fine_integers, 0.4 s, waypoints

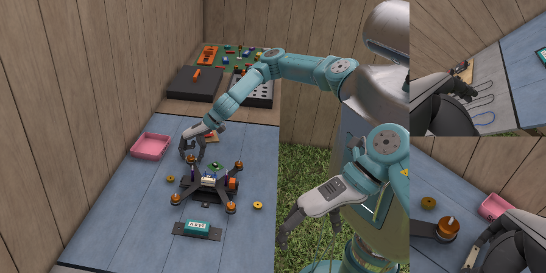R 532 -377 15, 10 18 -98, 90 -44 1, 24, tips 15 20 124, 15 73 125, 6 45 65. L 425 187 227, 0 0 -100, -100 0 0, 96, tips 15 12 123, 21 -106 124, 4 -106 125. Base. Camera 737 564 744, -22 -80 -55, -97 25 1
53232,-37698,1520,-25679,-16086,-2719,2407,1515,1975,12436,1487,7287,12529,617,4476,6457,42472,18695,22673,-22224,22205,2,9600,1521,1201,12309,2116,-10568,12423,410,-10622,12529,0,0,0

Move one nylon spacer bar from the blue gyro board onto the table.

53231,-37693,1523,-25685,-16097,-2730,3184,1509,1323,12441,1492,7852,12540,617,4476,6657,42476,18690,22684,-22224,22204,2,9600,1521,1201,12309,2116,-10568,12423,410,-10622,12529,0,2,0
